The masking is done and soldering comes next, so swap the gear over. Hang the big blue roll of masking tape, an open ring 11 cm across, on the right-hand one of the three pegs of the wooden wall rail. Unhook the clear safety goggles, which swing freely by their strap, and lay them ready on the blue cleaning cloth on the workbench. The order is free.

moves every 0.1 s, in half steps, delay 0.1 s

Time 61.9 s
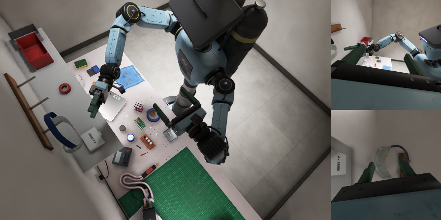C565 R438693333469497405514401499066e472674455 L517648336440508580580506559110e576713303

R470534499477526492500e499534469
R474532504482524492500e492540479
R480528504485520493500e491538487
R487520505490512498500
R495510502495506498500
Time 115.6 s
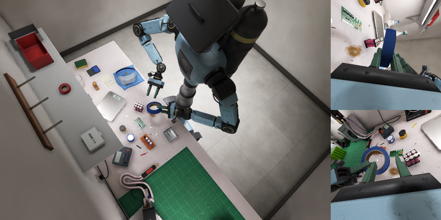C565 R501819420469546417418531548052e482759519 L513822403406522525490410543025e627780360

R490532460500500500500
R490528463
R491524470
R493520478
R495514484
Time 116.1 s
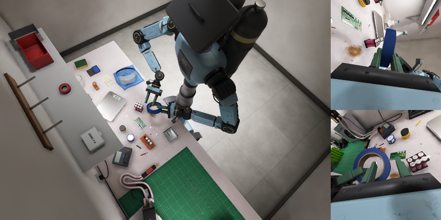C565 R498827410468545417418531548052e483765511 L513822403406522525490410543025e627780360

R496510486
R498506492
hold
hold
R502500501500500500493
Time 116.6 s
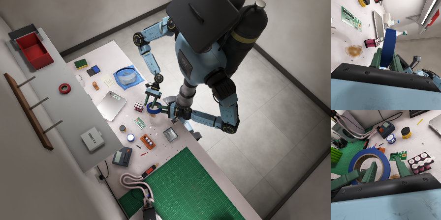C565 R498829408468545417418531548052e483766509 L513822403406522525490410543025e627780360

hold
hold
R500500500500500500493
hold
R500500500500500500493
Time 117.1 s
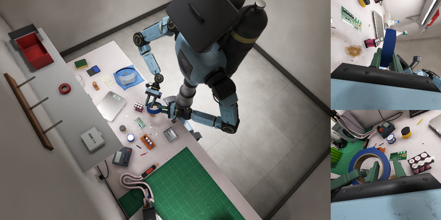C565 R498829408468545417418531548038e483766509 L513822403406522525490410543025e627780360

hold
R500500500500500500493
hold
R498500499500500500493
hold
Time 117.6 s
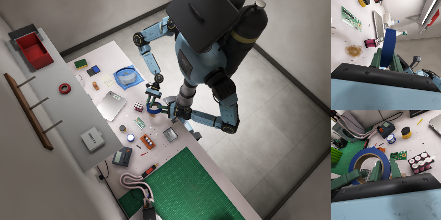C565 R498829408469545417418531548021e483766509 L513822403406522525490410543025e627780360

R497500501500500500493
hold
hold
R497500501
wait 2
L501498498500500500527
hold
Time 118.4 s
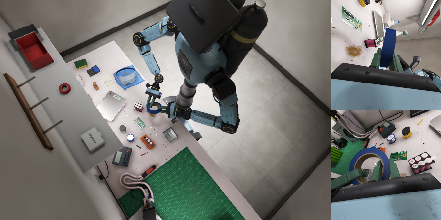C565 R498829408469545417418531548020e483766509 L513822403406522525490410543025e628780361

hold
L500500500
hold
hold
L508498498
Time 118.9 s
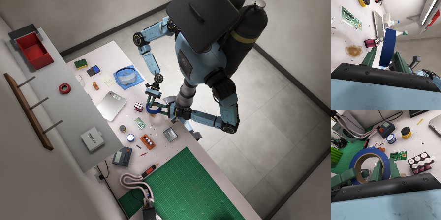C565 R498829408468545417418531548020e483766509 L513822403406522525490410543052e628780360

L523494494
L542490489
L561482479
R496492498 L571478470
R489480494 L567476464
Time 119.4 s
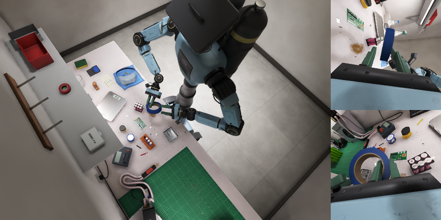C565 R498829408469545417418531548020e483765509 L524819399406523525490410543052e635772351

R478466490 L554480468e527454453
R469454486e472472494 L537486474
R460440481500502500500 L519490485
R452426476 L507496495
R444418472
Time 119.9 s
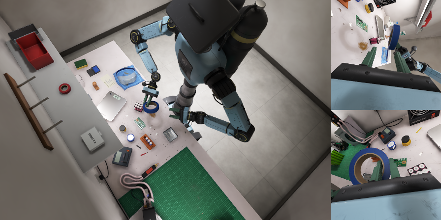C565 R490817404468546417418531549020e475757509 L535815393406523525490410543052e640764343

R444416472501500503500
R444416472500502504500
R443416471
R443414471498504504500
R444412474496504507500e472442485
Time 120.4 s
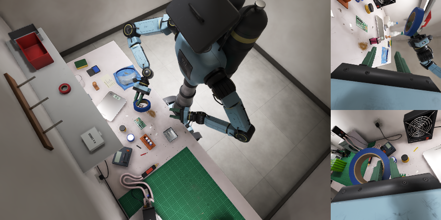C565 R474794396465545418418529550020e466742506 L535815393406522525490410543052e640764343

R443414476496506512500
R443414476495508513500
R443410476494510515500
R443410476493510517500
R443410476491512520500
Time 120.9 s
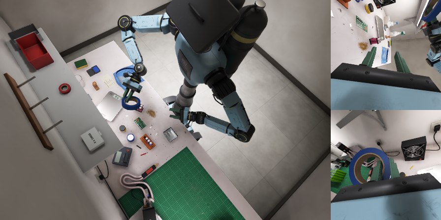C565 R458769390455537419419521555020e460729502 L535815393406522525490410543052e640764343

R442408478489514524500
R442406480490514527500
R442404480488514527500e492470477
R445404480486516526500
R446404482486516526500
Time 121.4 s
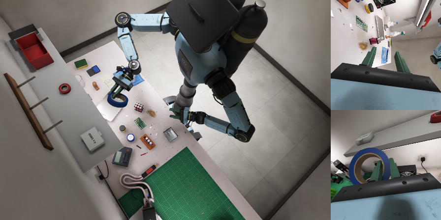C565 R442744384438516423423509564020e458721496 L535815393406522525490410543052e639764343

R448402483485516528500
R449400484483516527500
R452400483481516526500
R452400483481514526500e496478469
R451400485481514526500e497476467
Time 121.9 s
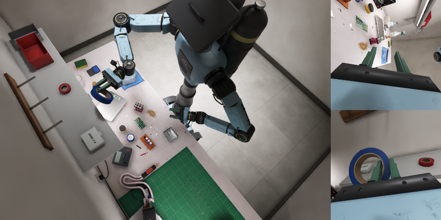C565 R428717379427488433433501574020e457716488 L535815393406522525490410543052e639764343

R455400487481516526500e499480463
R459406487482514525500e500480462
R465418488484512521500
R473436492489510517500
R480454496492506511500
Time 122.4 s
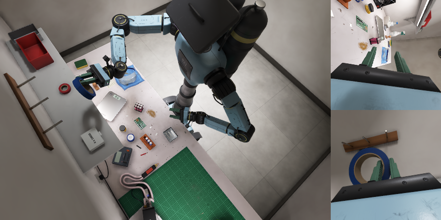C565 R417692375425461447443499582020e457711478 L535815393406522525490410543052e640764343

R489474499494504506500
hold
hold
R500500500
hold
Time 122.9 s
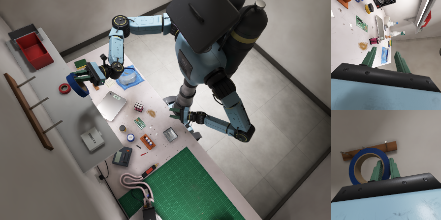C565 R415687375425457450445499583020e457711477 L535815393406522525490410543052e640764343

E500493
E500477
R500500500 E500461
E500459
hold
hold
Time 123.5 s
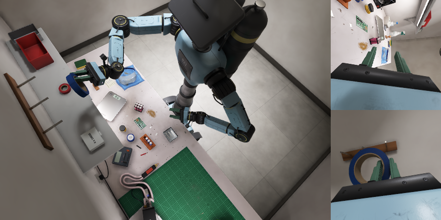C565 R415687375425457450445499583020e457711477 L535815393406522525490410543052e640764343

hold
hold
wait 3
R490488501
R478472504499500502500
R462454507
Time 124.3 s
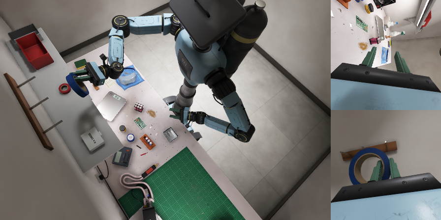C565 R413685375425456450445499583020e457709477 L535815393406522525490410543052e640764343

R451442510
R441430512
R436428509499500502500
R437446495
R440470481
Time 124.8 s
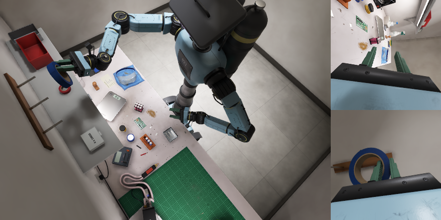C565 R398668377426455450445499584020e457702475 L535815393406522525490410543052e640764343

R442488469498500499500e512492445
R446502462e517494434
R449510459
R452512463
R465516472
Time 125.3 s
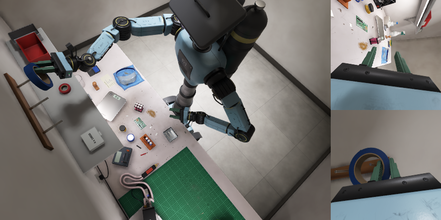C565 R382667369426455450445499583020e463701457 L535815393406522525490410543052e640764343

R480522482
R492524493 L500500500
R498520499
R500510500
hold
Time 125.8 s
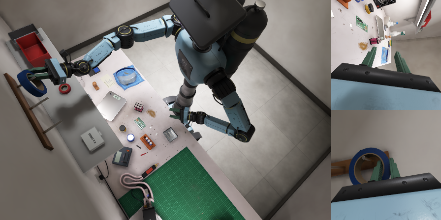C565 R378672366426455450445499583020e464703452 L535815393406522525490410543052e640764343

hold
hold
R500504500
R500506500
R500508500
R500508500
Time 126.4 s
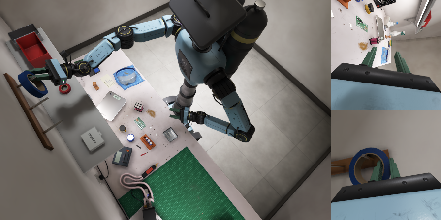C565 R379672365426455451445499583020e465704452 L535815393406522525490410543052e640764343

R500500500
hold
hold
hold
hold
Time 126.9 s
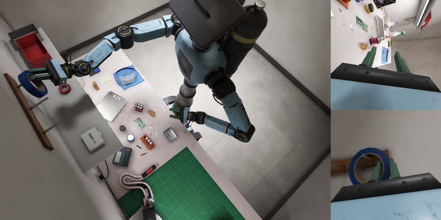C565 R379672365426455450445499583020e464704452 L535815393406522525490410543052e640764343

hold
R500500500500500500522
hold
hold
hold
R507500504
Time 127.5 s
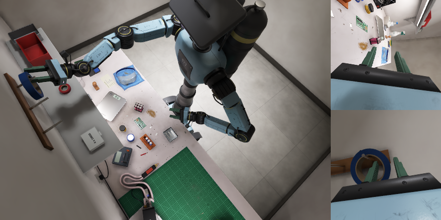C565 R379672365426455450445499583042e465704452 L535815393406522525490410543052e640764343

R518500512
R526500523
R534500530
R542502532500500500528
R548508533
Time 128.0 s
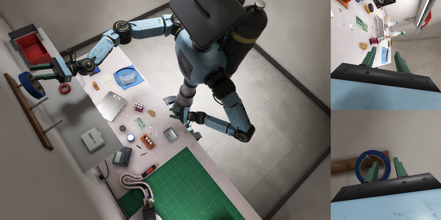C565 R385672371426455451445499584042e459705466 L535815393406522525490410543052e640764343

R553516537
R559526546
R561532547
R555530541
R543522530e499508540
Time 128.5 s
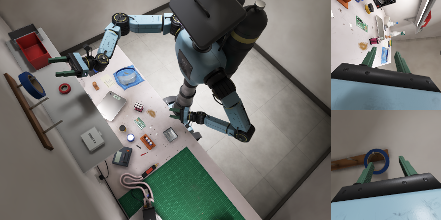C565 R401679382425455451445500584070e456709483 L535815393406522525490410543052e640764343

R530516521e499502527
R517508511
R506504506
hold
hold
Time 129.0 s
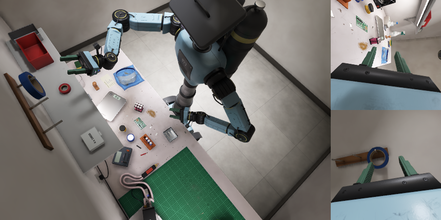C565 R407682386425455451445500584070e456710487 L535815393406522525490410543052e640764343

hold
hold
hold
hold
hold
